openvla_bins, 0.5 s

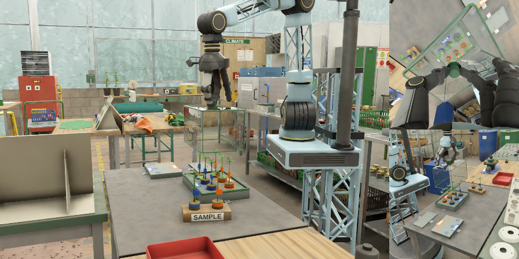R 67 -111 1260, 2 98 21, 44 -19 88, 19, tips 0 -22 176, 30 94 176, 0 21 178, -30 99 175. Base. Camera 451, -1 -99 -16

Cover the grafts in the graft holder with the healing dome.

130 135 130 128 128 128 8 128 128 128 128 128 128 128 128 128 128 128 128 128 128 128
